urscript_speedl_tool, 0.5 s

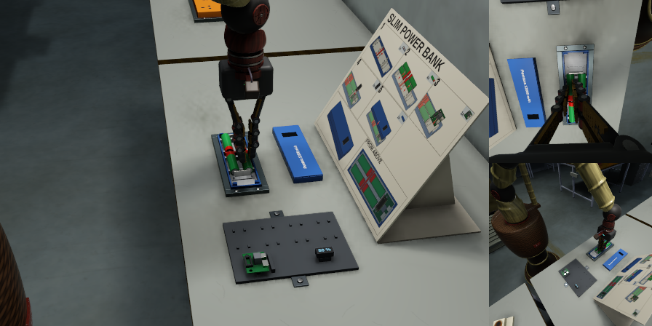R 4 639 1034, 1 100 1, -99 1 -17, 7. Camera 683, 0 55 84, 100 0 0

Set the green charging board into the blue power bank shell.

speedl(in_tool([0.135, 0.018, -0.053, 0.01, 0.00, 0.00]), a=5)
rq_move(207)
